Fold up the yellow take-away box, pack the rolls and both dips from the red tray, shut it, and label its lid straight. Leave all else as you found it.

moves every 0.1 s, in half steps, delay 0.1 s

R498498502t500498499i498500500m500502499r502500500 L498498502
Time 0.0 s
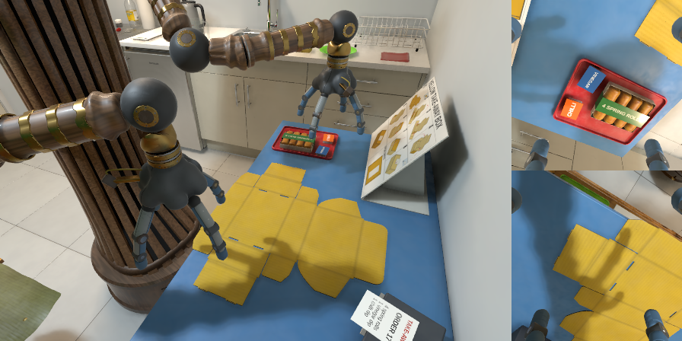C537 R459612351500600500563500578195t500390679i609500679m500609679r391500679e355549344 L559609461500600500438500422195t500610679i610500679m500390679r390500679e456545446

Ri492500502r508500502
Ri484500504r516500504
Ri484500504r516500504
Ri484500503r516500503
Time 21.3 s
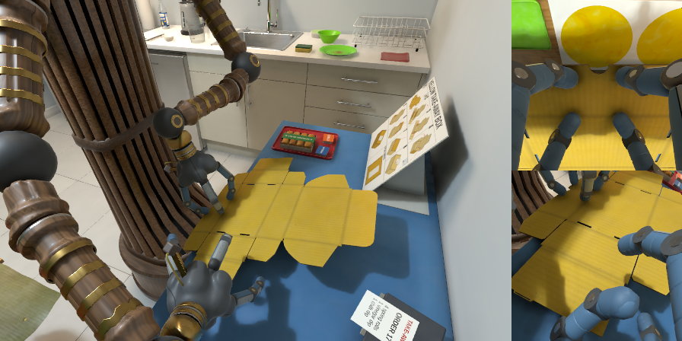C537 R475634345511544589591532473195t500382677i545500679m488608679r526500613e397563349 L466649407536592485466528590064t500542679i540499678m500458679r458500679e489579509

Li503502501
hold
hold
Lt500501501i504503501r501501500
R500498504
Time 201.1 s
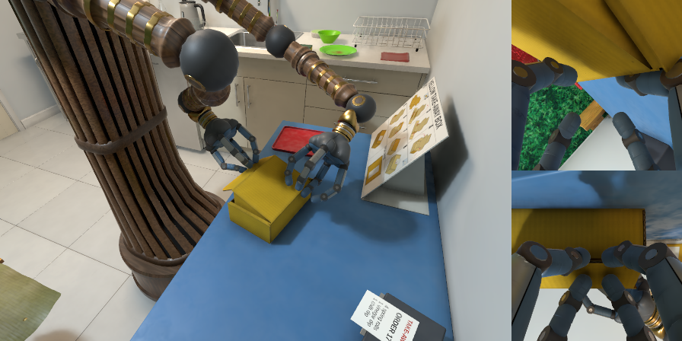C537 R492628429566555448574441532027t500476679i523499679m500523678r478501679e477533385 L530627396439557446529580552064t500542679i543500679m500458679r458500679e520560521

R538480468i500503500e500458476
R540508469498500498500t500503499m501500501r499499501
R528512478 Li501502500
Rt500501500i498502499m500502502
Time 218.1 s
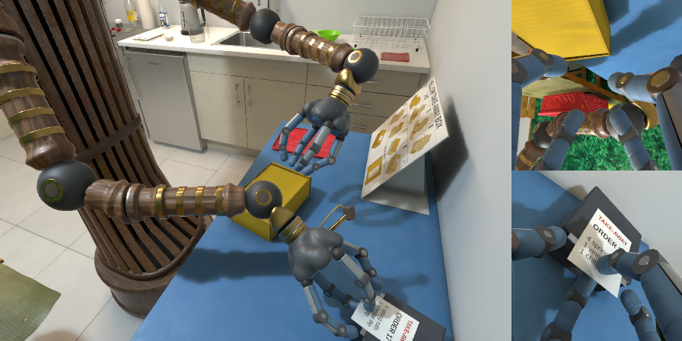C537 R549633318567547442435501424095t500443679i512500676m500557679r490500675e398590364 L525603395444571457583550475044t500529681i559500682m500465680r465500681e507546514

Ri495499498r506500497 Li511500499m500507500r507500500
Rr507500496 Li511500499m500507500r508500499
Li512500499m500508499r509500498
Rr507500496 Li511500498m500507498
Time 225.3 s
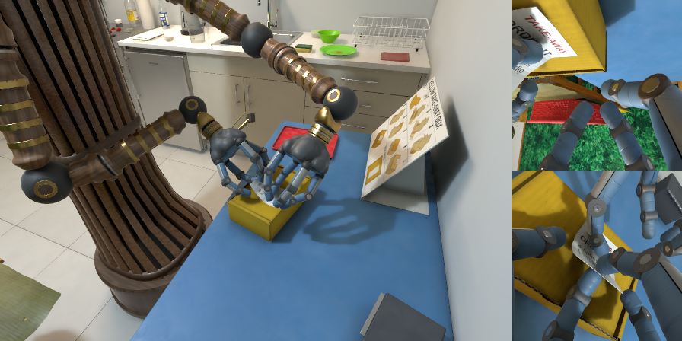C537 R499626406567556451440501420095t500443679i514500676m500557679r495500673e366606386 L511620380444571457583551477020t500520679i583496679m500481679r481500679e500554500

Ri503500500 Li513510498
Ri503500500 Li511510499
Ri503500500 Li510510499
Ri503500500 Li509510499
Ri503500500 Li508510500
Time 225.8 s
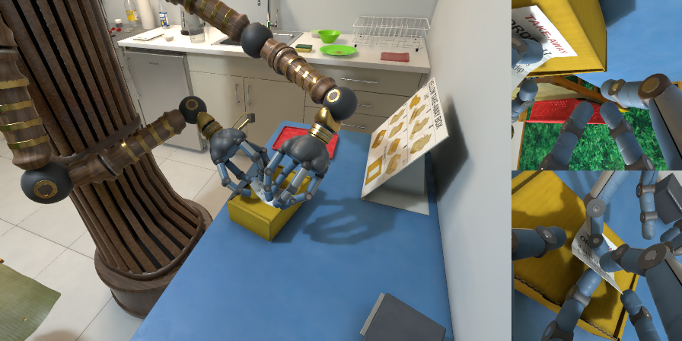C537 R499625406567556450440501420095t500443679i519500676m500557679r494499674e366606386 L511620380444571456583551477020t500520679i583497678m500481679r481500679e500554500

Ri503500500 Li507510500
Ri503500500 Li506510500
Ri503500500
Ri503500500 L500504502i506510500
Ri503500500
Ri503500500
Ri503500500 Li508510500
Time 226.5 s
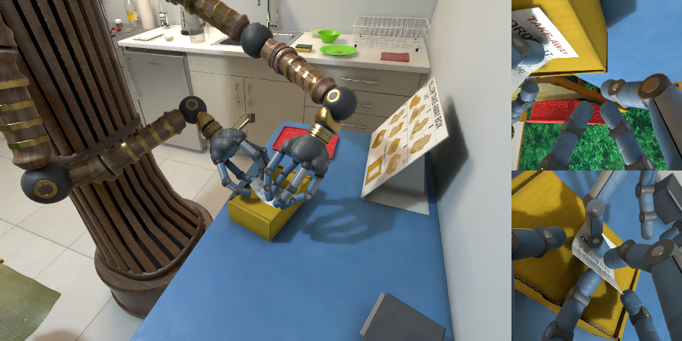C537 R499625406567556450440501420095t500442679i525500676m500557679r494500674e366606386 L511621380444571457583551477020t500520679i581497678m500481679r481500679e500554500

Ri503500500
Ri503500500 Li509510500
R498500502i503500500 Li510510499
Ri503500499 Li511510499
R496500502 Li512510499
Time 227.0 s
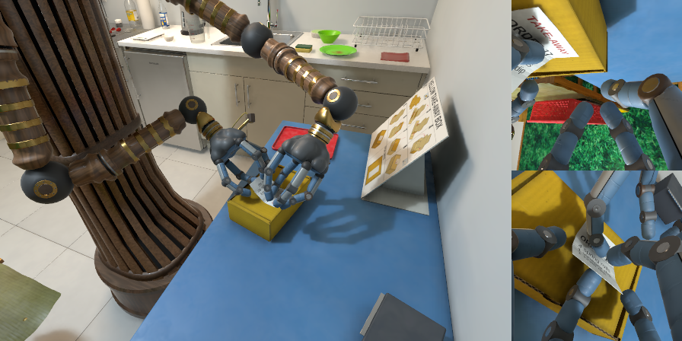C537 R499626406567556451440501420095t500442679i529500675m500557679r494500674e366606386 L511620380444571457583551477020t500520679i582497679m500481679r481500679e500554500

R496498504
R496498504 Li513510498
Li514510498
R496498504r502500499
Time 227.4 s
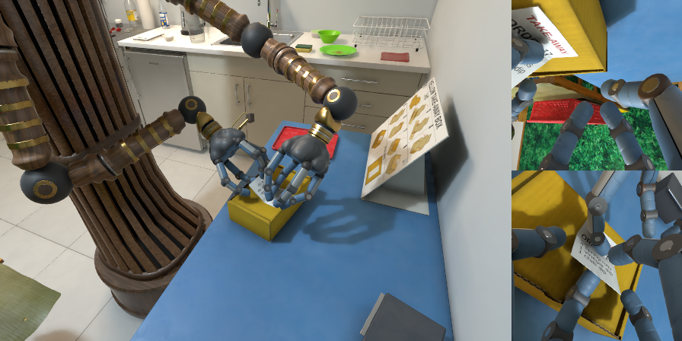C537 R498626406567556451440501420095t500442679i531500674m500557679r493500674e366606386 L511620380444571457583551477020t500520679i582497678m500481679r481500679e500554500

R496498504
R496498504
R496498504 Li512510498
R494498504 Li512510499
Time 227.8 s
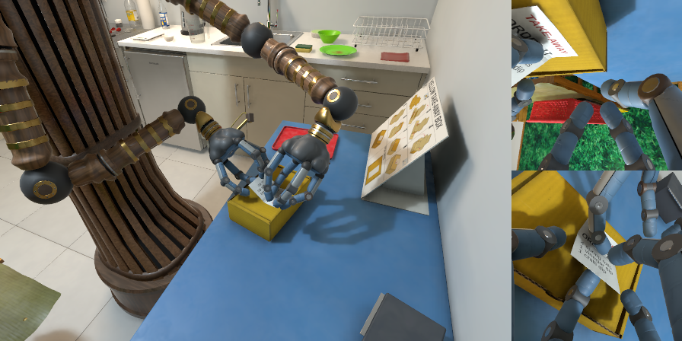C537 R498626406567556450440501420095t500442679i531500675m500557679r492500675e365606386 L511620380444571456583551477020t500520679i583497678m500481679r481500679e500554500

Li511510499
R496498504 Li510510499
Li509510499
Li508510500
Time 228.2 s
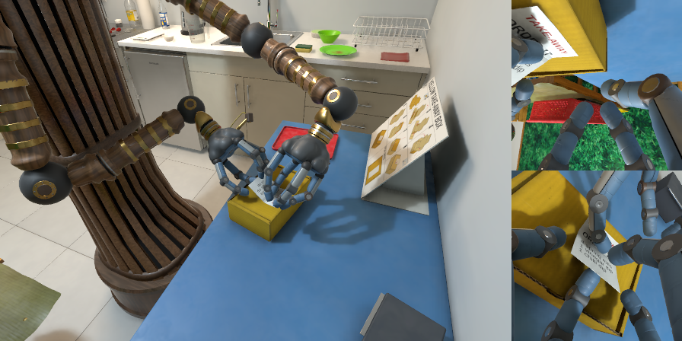C537 R498626407567556451440501420095t500442679i531500675m500557679r493499674e365606385 L511620380444571456583551477020t500520679i583497678m500481679r481500679e500554500

Ri497500501 Li507510500
hold
Ri497500500
Ri498500501
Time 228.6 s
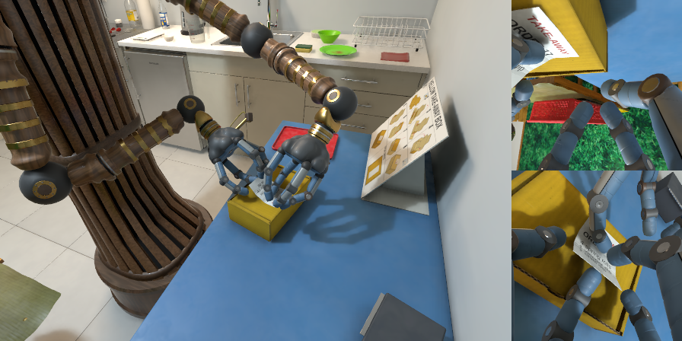C537 R497626407567556451440501420095t500442679i529500675m500557679r494500674e365606385 L511621380444571456583551477020t500520679i582497678m500481679r481500679e500554500

R500500500
hold
Ri500500501
Ri501500502
hold
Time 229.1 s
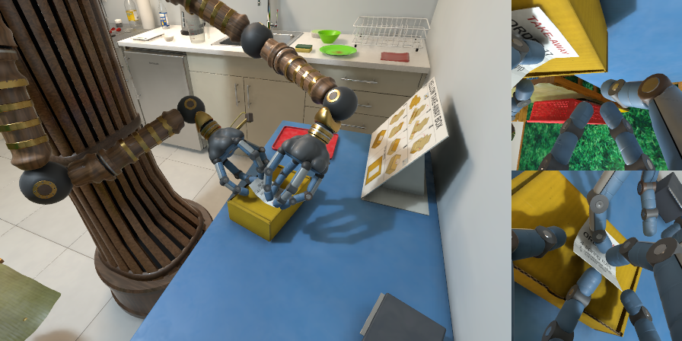C537 R498626407567556450440501420095t500442679i528500677m500557679r494500674e365606385 L511621380444571457583551477020t500520679i582497678m500481679r481500679e500554500

Ri502500502
R494500504i501500501
R492500505 Li509510500
R490498505
